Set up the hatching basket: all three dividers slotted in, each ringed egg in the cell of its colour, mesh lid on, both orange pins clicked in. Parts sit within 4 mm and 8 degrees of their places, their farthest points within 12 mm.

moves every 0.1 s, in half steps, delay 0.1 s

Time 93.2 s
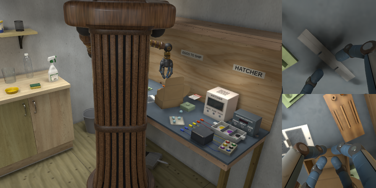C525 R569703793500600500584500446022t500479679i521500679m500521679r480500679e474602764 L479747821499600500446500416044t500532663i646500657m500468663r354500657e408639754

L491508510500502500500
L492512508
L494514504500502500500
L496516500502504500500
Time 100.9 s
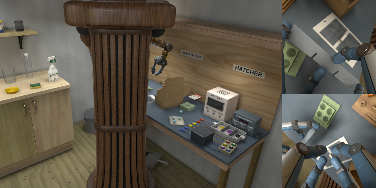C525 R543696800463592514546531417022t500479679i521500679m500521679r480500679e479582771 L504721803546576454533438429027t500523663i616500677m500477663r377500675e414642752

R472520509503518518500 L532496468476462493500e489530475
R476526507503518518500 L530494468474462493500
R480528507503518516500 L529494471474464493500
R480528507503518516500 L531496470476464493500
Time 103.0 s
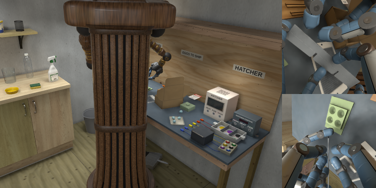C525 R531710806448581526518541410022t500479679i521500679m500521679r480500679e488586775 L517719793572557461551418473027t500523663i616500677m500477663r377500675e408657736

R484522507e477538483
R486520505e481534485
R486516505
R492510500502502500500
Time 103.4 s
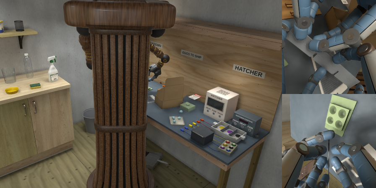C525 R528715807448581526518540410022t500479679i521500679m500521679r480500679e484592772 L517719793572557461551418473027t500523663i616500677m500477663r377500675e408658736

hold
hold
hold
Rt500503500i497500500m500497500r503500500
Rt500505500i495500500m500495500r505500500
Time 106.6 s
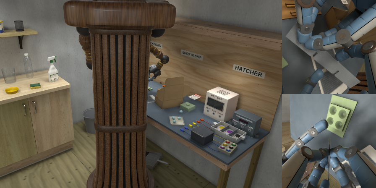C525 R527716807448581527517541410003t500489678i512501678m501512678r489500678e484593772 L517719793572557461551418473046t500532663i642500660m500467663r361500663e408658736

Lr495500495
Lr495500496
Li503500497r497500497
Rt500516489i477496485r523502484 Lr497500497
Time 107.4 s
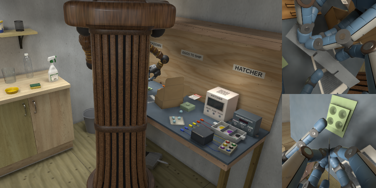C525 R527716807448581527517541410003t500489678i512501678m501512678r489500678e484593772 L516719793572557461551418473046t500532663i644500660m500467663r357500661e408658736

L462474506
L455466512r498500498
L451464518
L449464523e475480519
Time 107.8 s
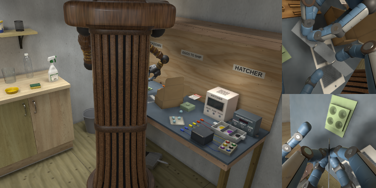C525 R527716807448581527517541411003t500489678i512501678m501512678r489500678e484593772 L508713796572557462551418473046t500532663i644500660m500467663r354500657e403658734

L449468525502502504500
Ri477495485m497476484 L447474525507502512500
R508496496498496496500 L445482525511504519500
R522490493495490486500 L443490525513506521500
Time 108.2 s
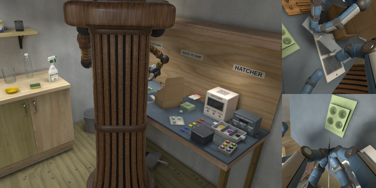C525 R527716807449581527518541410003t500489678i512500678m501512678r489500678e484593772 L497708801569563463555422470046t500532663i644500660m500467663r354500657e396655737

R534484490495486480500 L445494527515506521500
R537482488495484478500 L443498525515504521500
R539484488493484476500 L443500525515504523500e475472523
R539486488493484476500 L443500525513504523500
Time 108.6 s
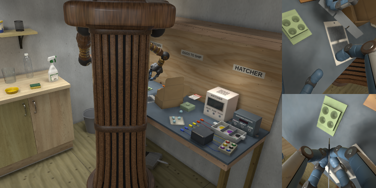C525 R535713805458589519533534412003t500489678i512500678m501512678r489500678e480593770 L484707808556576469565436460046t500532663i644500659m500467663r354500657e391651740

R539486488495484476500 L443500527513504523500
R539486488495484476500 L445502525515506523500
R539484488493484476500 L445500525515506523500
R539484488493484476500 L445500525515504521500
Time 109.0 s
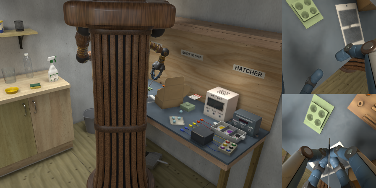C525 R544711803473596510548523415003t500489678i512500678m501512678r489500678e475595767 L471708814541588476573452452046t500532663i644500659m500467663r354500657e385646743

R539486488493484476500 L443500525515504521500e481474517
R537486486493484476500 L445502525515504523500
R537486488495484476500 L445502525515504523500
R537486488495484476500i477494485m496476484r523503485 L445502525513504523500
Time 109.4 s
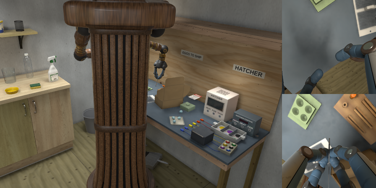C525 R553708801490599503561509421003t500489678i512500678m500512678r489500678e471599762 L458709820525596485578471445046t500532663i644500659m500467663r354500657e380642745

R531490488495488482500e489516487 L445500525515506523500
R514494493498494492500e498506496 L445500525515506523500
Re502500502 L449502523513504521500
L453502520513502519500
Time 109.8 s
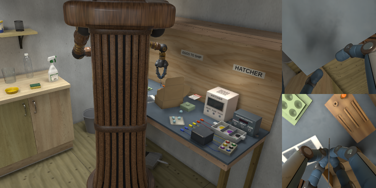C525 R558706799500600500567500426003t500489678i512500678m500511678r489500678e468602759 L445710826508599494579490440046t500532663i644500659m500467663r354500657e377639746

L467500516511502513500
L486500505
hold
hold
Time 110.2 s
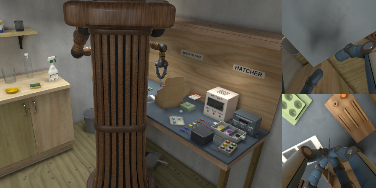C525 R558706799500600500567500426003t500489678i512500678m500511678r489500678e468602759 L438711830501600500579499439046t500532663i644500659m500467663r354500657e374637746

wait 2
R502500498
R504502498 L504498498
Ri478493485r523503484
L502498496
hold
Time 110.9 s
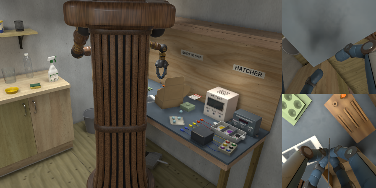C525 R558707799500600500567500426003t500489678i512500678m500511678r489500678e468602760 L439711830501600500579499439046t500532663i644500659m500467663r354500657e375637747

R500498498
R510492498500496500500
R526480499500486500500
R550468496500476500500
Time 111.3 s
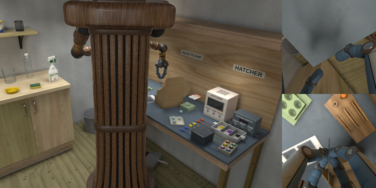C525 R559706799500600500568500427003t500489678i512500678m500511678r489499678e469602760 L439711829501600500579499439046t500532663i644500659m500467663r354500657e374637746

R570458493500468500500
R589450486500464500500
R599448475498462500500e570502541
R604454463498464500500 L502498498
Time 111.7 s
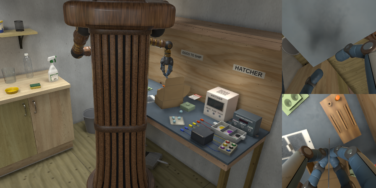C525 R573697798500600500583500444003t500489678i512500678m500511678r489499678e477604765 L439711829501600500579499439046t500532663i644500659m500467663r354500657e374637746

R604460451500468500500i478493485m495476483
R601468437500474500500
R596474427498480500500e579514526
R590480417498486500500e577512522
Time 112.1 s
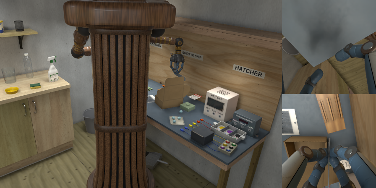C525 R595689788500600499594500466003t500489678i512500678m500511678r489499678e493606773 L439711829501600500579499439046t500532663i644500659m500467663r354500657e374637746

R582486410500490500500e575518516
R573490402500492500500e571522510
R565490399498494498500e568522507
R559492395498496498500e566522503
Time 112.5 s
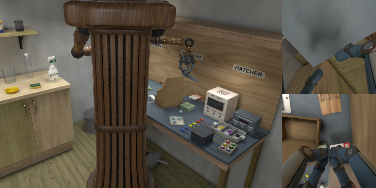C525 R614686769500600499597500474003t500489678i512500678m500511678r489499678e511609777 L439711829501600500579499439046t500532663i644500659m500467663r354500657e374637746

R553496389498496498500e570526499
R548498385498496500500
R542500384498496500500
R538504384
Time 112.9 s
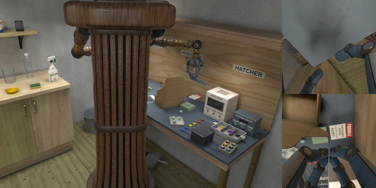C525 R626685746500600498597499478003t500489678i512500678m500511678r489499678e527614777 L439711829501600500579499439046t500532663i644500659m500467663r354500657e375637746

R534508384498496498500e569532483
R532512382498494498500e571532478
R532516384e575536472
R532524386498494500500i478492485m494477484r523504484e574542464
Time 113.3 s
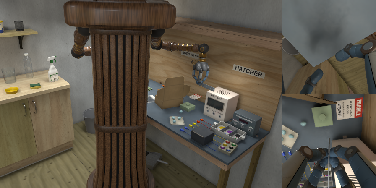C525 R635687721501600497598499481003t500489678i512500678m500511678r489499678e544622773 L439711829501600500579499439046t500532663i644500659m500467663r354500657e375637747

R532530386498492500500e572544458
R534536388498492498500e568544453
R535542390498492498500e565546447
R535548394500492498500e563544443
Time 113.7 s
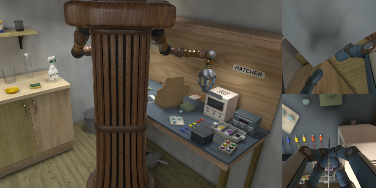C525 R643693697501600496599499486003t500489678i512500678m500511678r489499678e562631764 L439711829501600500579499439046t500532663i644500659m500467663r354500657e375637747

R537552398500492498500e559542441
R541558402498494498500e555540439
R543562406498496496500e551536437
R546564412498496496500e549532435
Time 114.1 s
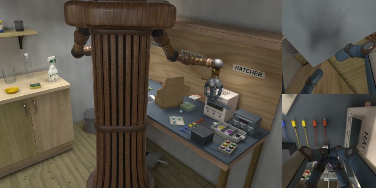C525 R651705674500600496600499492003t500489678i512500678m500511678r489499678e578640750 L439711829501600500579499439046t500532663i644500659m500467663r354500657e375637747

R548568416e547528434
R546574424e541526434
R545578432e535522438
R535574448498500496500e524520451
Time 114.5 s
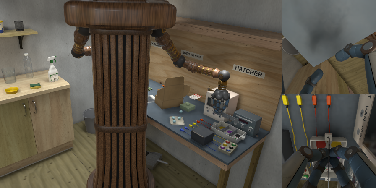C525 R662721656501600495600499494003t500489678i512500678m500511678r489499678e590647734 L439711829501600500579499439046t500532663i644500659m500467663r354500657e375637747

R522564469
R511544485498502496500
R506518496
hold
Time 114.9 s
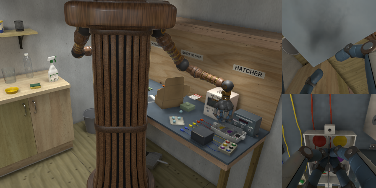C525 R667735648501600494600498493003t500489678i512500678m500511678r489499678e594650724 L439711829501600500579499439046t500532663i644500659m500467663r354500657e375637747

hold
hold
R498498498
hold
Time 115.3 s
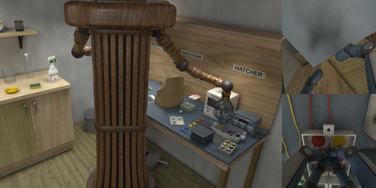C525 R668736648502600494600497493003t500489678i512500678m500511678r489499678e594651725 L439711829501600500579499439046t500532663i644500659m500467663r354500657e375637747

R496496498t501517489i478491485
hold
hold
hold
R498500498
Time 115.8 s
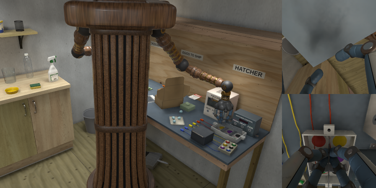C525 R667735648502600494600497493003t500489678i512500678m500511678r489499678e593651725 L439711829501600500579499439046t500532663i644500659m500467663r354500657e375637747

R498504498502500500500
R498508496
R498510496
R496508498
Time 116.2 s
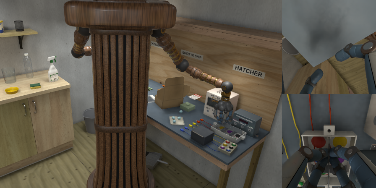C525 R667737648502600495600497493003t500489678i512500678m500511678r489499678e594651724 L439711829501600500579499439046t500532663i644500659m500467663r354500657e375637747

R496506500
R496502502
R496500504
R496502502502500502500
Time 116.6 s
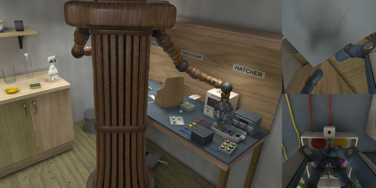C525 R667738649502600495600497493003t500489678i512500678m500511678r489499678e593652724 L439711829501600500579499439046t500532663i644500659m500467663r354500657e375637747

R496504500504500504500
R498504498504500504500
R500506498504500502500
R500506496504500502500
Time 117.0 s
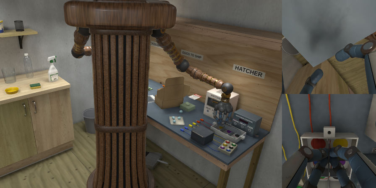C525 R667739649500600497600500493003t500489678i512500678m500511678r489499678e594651723 L439711829501600500579499439046t500532663i644500659m500467663r354500657e375637747

R500508496
R500510496502500502500
R500510496
R500510498
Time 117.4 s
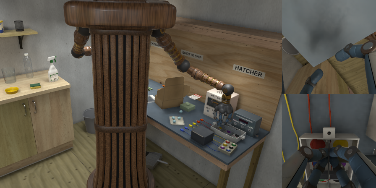C525 R667741649499600499600501493003t500488678i512499678m500511677r489499678e596651721 L439711829501600500579499439046t500532663i644500659m500467663r354500657e375637747

R498510498
R498510498t501518488m494478485r523505484
R498510498e502498500
R500510498e502498500
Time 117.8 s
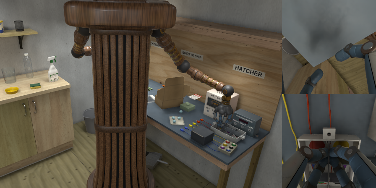C525 R667743649499600499600501493003t500488678i512499678m500511677r489499678e595652720 L439711829501600500579499439046t500532663i644500659m500467663r354500657e375637747

R500510498
R498510496
R498508496
R500506498
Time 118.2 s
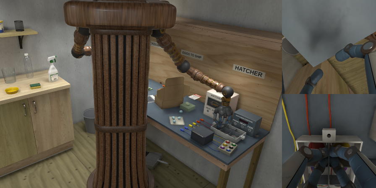C525 R667746649499600499600501493003t500488678i512499678m500511677r489499678e596652720 L439711829501600500579499439046t500532663i644500659m500467663r354500657e375637747

R500504498
Ri478490486
hold
hold
R498498498
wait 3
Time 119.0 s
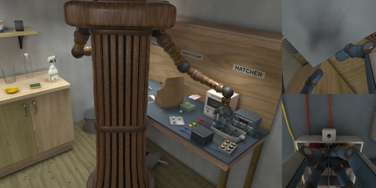C525 R667746649499600499600501493003t500488678i512499678m500511677r489499678e595652720 L439711829501600500579499439046t500532663i644500659m500467663r354500657e375637747

Rt500511493i486496492m496487492r514503491
Rt500502499i498499499m499498499r503501499
Rt500499500i501500500m500501500r499500500
R500500498t500499500i501499500m500501500r499500500
Rt500498499i502499499m499501499r498500499
Rt500498499i502499499m499502499r498501499
Rt500493500i507499500m499508500r492501500
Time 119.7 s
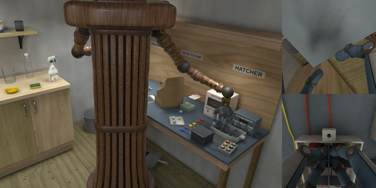C525 R667746649499600499600501493008t500486678i514500678m501513678r487498678e596652719 L439711829501600500579499439046t500532663i644500659m500467663r354500657e375637747

Rt500492501i508499501m499509501r491501501
Rt500494501i506500501m499508502r493501501
Rt500498501m499507503r494501502
Rm499507502r495501502
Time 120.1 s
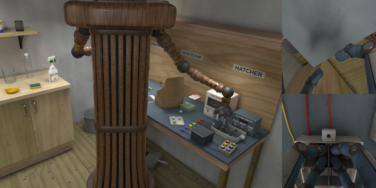C525 R667746649499600499600501493021t500478679i521499678m501519677r480499677e595652720 L439711829501600500579499439046t500532663i644500659m500467663r354500657e375637747

Rt500501500m499506502r495502502
Rm499506502
Ri500501501m499506503
Rm498507503r495502503
R500492496t500497500i503501501m498510503r492502503
R500470496i503500500
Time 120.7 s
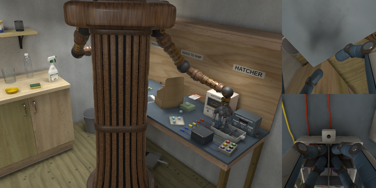C525 R667746649499600499600501493024t500478679i522500679m500522678r478500679e595652720 L439711829501600500579499439046t500532663i644500659m500467663r354500657e375637747

R500452492t500498500m499508502r494501501
R499452480m500501500r501500499
R498464460m501496499r503499499e519490489
R497476432m501494499r504499499e528494469
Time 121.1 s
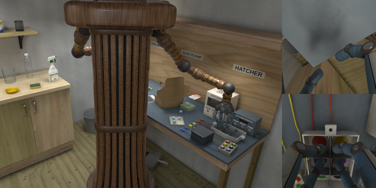C525 R667737646499600499600501493035t500476679i525500679m499530680r473501680e596651721 L439711829501600500579499439046t500532663i644500659m500467663r354500657e375637747

R496484412m501495499e534498450
R495492402502500498500e535500440
R497498400e533500436
R497500400e531498432
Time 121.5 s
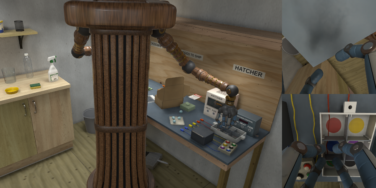C525 R667735627499600500600501493029t500476679i525500679m500524679r476500679e604650710 L439711829501600500579499439046t500532663i644500659m500467663r354500657e375637747

R497500404e529496432
R495504408e525496433
R496514420e519500439
R497524444500502498500
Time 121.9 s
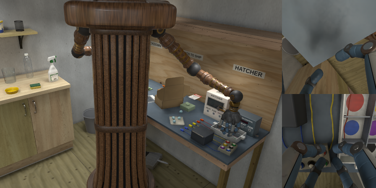C525 R667736607499600500600501493029t500476679i525500679m500524679r476500679e611649695 L439711829501600500579499439046t500532663i644500659m500467663r354500657e375637747

R498526468
R497514486
hold
R498498500
